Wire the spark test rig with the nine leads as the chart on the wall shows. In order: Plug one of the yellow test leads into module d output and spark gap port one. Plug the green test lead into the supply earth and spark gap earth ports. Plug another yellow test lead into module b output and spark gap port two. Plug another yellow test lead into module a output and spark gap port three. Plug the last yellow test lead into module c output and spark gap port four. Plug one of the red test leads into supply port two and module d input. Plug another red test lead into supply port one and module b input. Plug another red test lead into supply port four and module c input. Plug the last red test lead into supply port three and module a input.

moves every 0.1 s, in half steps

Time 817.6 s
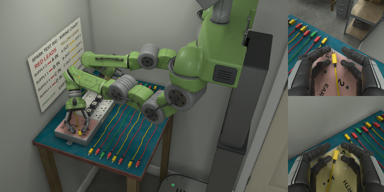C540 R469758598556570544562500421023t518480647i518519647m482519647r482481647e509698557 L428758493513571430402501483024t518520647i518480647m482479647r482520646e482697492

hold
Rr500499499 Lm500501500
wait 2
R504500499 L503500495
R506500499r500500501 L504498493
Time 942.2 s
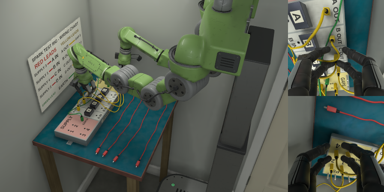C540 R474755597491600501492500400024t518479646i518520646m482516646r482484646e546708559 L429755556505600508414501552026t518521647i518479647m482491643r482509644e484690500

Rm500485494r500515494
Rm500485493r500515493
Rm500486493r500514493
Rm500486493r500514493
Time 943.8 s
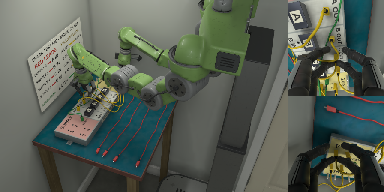C540 R474755597491600501492501400024t518479646i518520646m482509643r482491643e546708559 L429755556505600508414501552026t518521647i518479647m482491643r482509643e484690500

R503510497498500500500 L503514495
R505516497 L504520493
R505522495 L504524493
R507526496 L504530493
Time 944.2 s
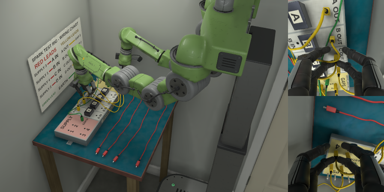C540 R475756596490599501492500400024t518479646i518520646m482509642r482491642e547708559 L429756556505599509414499552026t518521647i518479647m482491643r482509643e484691499

R507532498 L504534491
R508536500 L505534489
R505534497 L506532493
R501528494 L505530497
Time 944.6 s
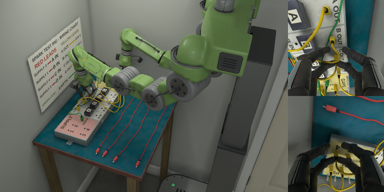C540 R475757597489599501492500400024t518479646i518520646m482509642r482491641e547709559 L429757556505599510414499551026t518521647i518479647m482492642r482510642e484691499

R504526493 L501530496
R508524492 L498526493
R505514495 L500516492
R500502500 L501506494
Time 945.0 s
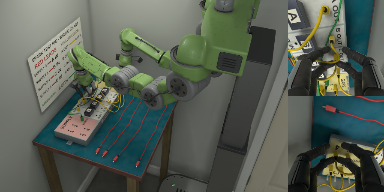C540 R475757596489599501492500400024t518479646i518520646m482508642r482490642e547709559 L429757556505599509414500552026t518521647i518479647m482491642r482509642e483691499

R498494500 L501498496
R499488498 L501492496
L503492497
R502494499 L503494497
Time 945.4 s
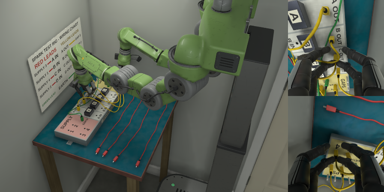C540 R474756597492600500492500400024t518479646i518520646m482508643r482491643e546708559 L429756556506600508414501552026t518521647i518479647m482491643r482508643e484690500

R503502497 L503502495
R505508495 L503508495
L503510495
R503508497
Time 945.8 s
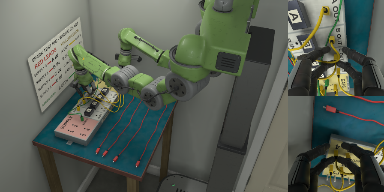C540 R474756596491600501492500400024t518479646i518520646m482509642r482491643e547708559 L429756556505600508414500552026t518521647i518479647m482491643r482508643e484691500

hold
hold
R501506496t500502500i500498500m500508504r500492504 Lt500497500i500503500m500493504r500507504
R501504496i500497499m500504503r500496503 L501508496t500497499i500504499m500497503r500503503
Rt500507497i500489496m500497500r500503500 Lt500493497i500510496m500503500r500497500
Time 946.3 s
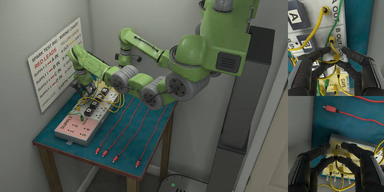C540 R474757596491600501492500400022t518481646i518519646m482512645r482488645e546708559 L429757556505600508414500552022t518519647i518481647m482488645r482511645e484690500

R501500496t500506498i500491497 L500502498t500498500i500501500m500494502r500507502
R503496497t500500501i500501502m500506502r500494502 L502496499t500500501m500494501r500507501
R503494497i500505503m500508502r500493502 L503494497m500493501r500508501
R503488497t500497502m500509502r500492502 L503488497m500497501r500504501
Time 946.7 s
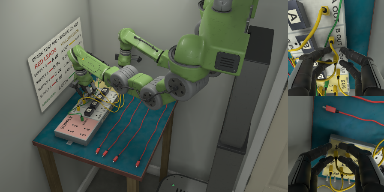C540 R474756596491600500492500400016t518483646i518515646m482515646r482484646e547708559 L429757556505600508414501552018t518517646i518483646m482482647r482518647e484690500

R502484499m500504501r500497501 L503484497r500501500
R502482499502498500500m500501500r500501500 L505478497m500501500r500499500
R503478497502498499500m500499500r500502500 L505472497
R505468495503496497500 L505456495
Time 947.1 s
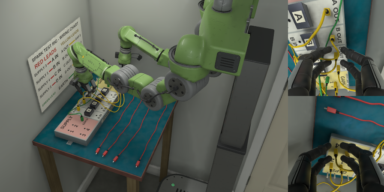C540 R475753596492600501493501400018t518482647i518517647m482519647r482482647e546707559 L429753556505600508414501551019t518518647i518483646m482482647r482518647e484689500

R509458496503492495500 L508444494r500499500
R515456497506486491500 L515438489
R519462496510480486500 L523444483498500501500
R525476498513472479500 L527460480496500501500
